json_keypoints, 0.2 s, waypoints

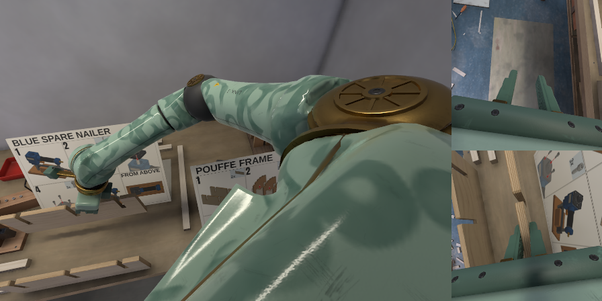R 516 -59 154, 32 33 -89, 72 -70 0, 12. L 340 410 172, 47 33 -82, 58 -81 0, 33. Base. Head -54 52. Camera 52 -86 723, 37 -49 -79, -81 -58 -2
{"right": {"points": [477.3, -99.0, 260.6, 504.4, -47.9, 154.3, 527.2, -70.1, 154.2]}, "left": {"points": [283.3, 370.0, 269.7, 355.5, 388.3, 172.0, 324.7, 431.7, 171.7]}, "base": [0.0, 0.0, 0.000], "head": [-0.951, 0.901]}

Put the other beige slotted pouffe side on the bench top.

{"right": {"points": [476.5, -99.6, 219.4, 508.2, -52.4, 113.2, 522.6, -66.3, 113.2]}, "left": {"points": [283.4, 370.4, 270.3, 355.2, 388.5, 172.2, 324.2, 431.8, 172.0]}, "base": [0.0, -0.2, 0.000], "head": [-0.944, 0.902]}
